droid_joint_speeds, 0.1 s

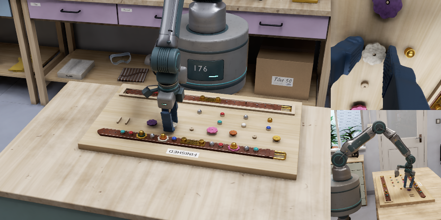R joints 10 50 95 0 47 -90, 560 -94 43, -20 3 -98, -97 16 20, 33. Torso joints 264. Camera 1890 63 888, -85 -11 -51, -11 99 -3

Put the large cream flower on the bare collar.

[0.00, -0.07, 0.02, 0.00, 0.05, 0.00, 0.67, 0.000]
